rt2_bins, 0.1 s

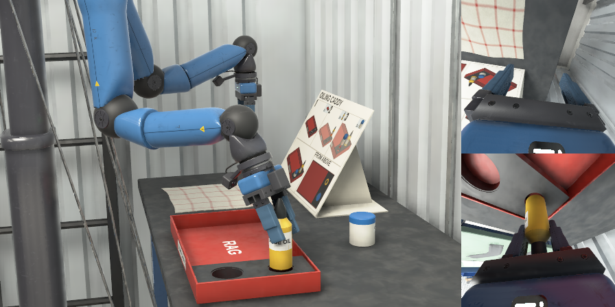R 386 -518 109, 31 -30 -90, 70 71 0, 44. L 485 351 172, 0 0 -100, 0 100 0, 94. Base. Camera 67 -1838 557, 16 96 -21, 98 -17 -3

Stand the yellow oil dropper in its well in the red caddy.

0 127 128 121 128 128 128 161 128 128 128 128 128 128 0 128 128 128
